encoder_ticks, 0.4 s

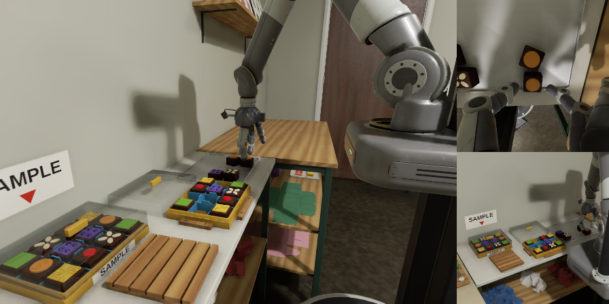R joints 25 32 -7 115 -6 38 49, 479 -260 62, 0 -3 -100, -5 -100 3, 52, tips 0 -39 176, 30 125 157, 0 37 178, -30 125 157. Torso joints 707. Camera 241 657 336, 31 -91 -28, -95 -32 0
2332,2407,1967,3352,1980,2486,2602,52,0,-39,176,30,125,157,0,37,178,-30,125,157,707

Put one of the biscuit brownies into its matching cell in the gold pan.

2332,2432,1969,3353,1994,2456,2612,39,0,-31,176,30,125,158,0,29,178,-30,124,157,707
